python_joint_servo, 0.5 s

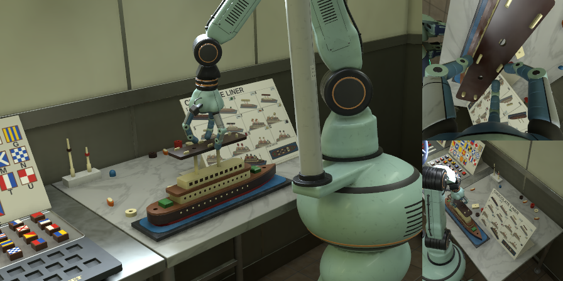R joints -44 6 131 -15 35 55, 269 238 1018, 11 0 -99, 99 1 11, 54, tips 0 -47 147, 21 20 144, -21 20 144. Torso joints 304. Base. Camera -776 1048 1430, 75 -59 -30, -63 -77 -6
arm.servo_j([-0.773, 0.104, 2.286, -0.256, 0.613, 0.960])
arm.gripper.move(0.054)
arm.move_thumb(0.000, -0.047, 0.147)
arm.move_index(0.021, 0.020, 0.144)
arm.move_middle(-0.021, 0.020, 0.144)
torso.move(0.304)
base.move(0.000, 0.000, 0.000)

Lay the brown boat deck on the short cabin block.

arm.servo_j([-0.776, 0.116, 2.297, -0.260, 0.592, 0.969])
arm.gripper.move(0.039)
arm.move_thumb(0.000, -0.028, 0.143)
arm.move_index(0.015, 0.007, 0.140)
arm.move_middle(-0.015, 0.007, 0.139)
